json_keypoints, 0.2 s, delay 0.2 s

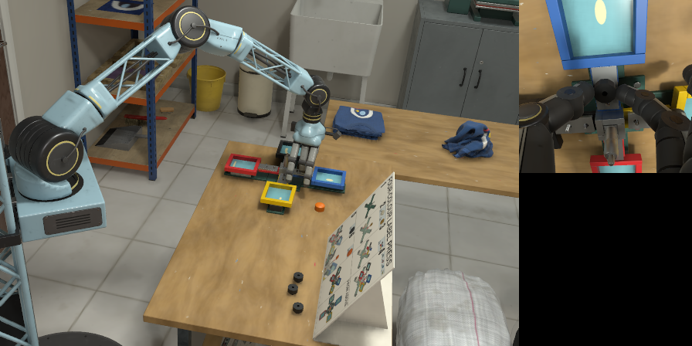R 891 142 73, 2 2 -100, -69 -73 -3, 24, tips 0 -25 176, 30 95 176, 0 22 178, -30 95 176. Base. Camera -28 -1409 1117, 37 77 -52, 92 -39 7
{"arm": {"points": [887.9, 139.2, 192.7, 905.7, 158.0, 73.4, 875.4, 125.9, 72.0], "thumb": [0.0, -25.4, 175.8], "index": [30.3, 95.0, 176.0], "middle": [0.0, 22.0, 178.3], "ring": [-30.3, 94.9, 176.0]}, "base": [0.0, 0.0, 0.000]}

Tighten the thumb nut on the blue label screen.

{"arm": {"points": [889.3, 138.8, 194.0, 900.4, 166.6, 74.9, 881.2, 117.8, 73.2], "thumb": [0.0, -29.6, 175.4], "index": [30.3, 95.2, 176.0], "middle": [0.0, 26.9, 177.8], "ring": [-30.3, 94.7, 176.1]}}
